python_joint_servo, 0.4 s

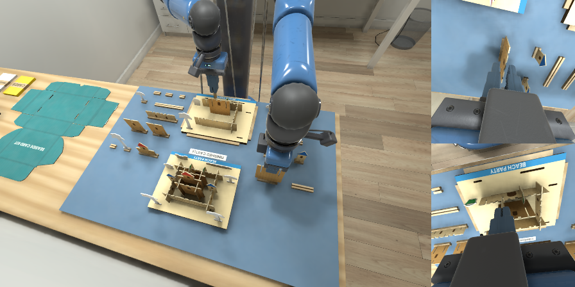R joints -41 5 97 0 -102 -139, 376 39 947, 0 0 -100, 0 100 0, 1. L joints 5 32 57 0 -89 -95, 617 264 942, 0 0 -100, -100 0 0, 15. Torso joints 831. Base. Camera 858 225 1421, -48 -22 -85, -27 96 -9
right.servo_j([-0.711, 0.095, 1.695, -0.001, -1.785, -2.427])
right.gripper.move(0.001)
left.servo_j([0.091, 0.555, 1.001, 0.003, -1.556, -1.664])
left.gripper.move(0.015)
torso.move(0.831)
base.move(0.000, 0.000, 0.000)

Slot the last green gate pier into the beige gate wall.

right.servo_j([-0.711, 0.090, 1.669, -0.001, -1.755, -2.426])
right.gripper.move(0.000)
left.servo_j([0.090, 0.568, 0.903, 0.003, -1.472, -1.663])
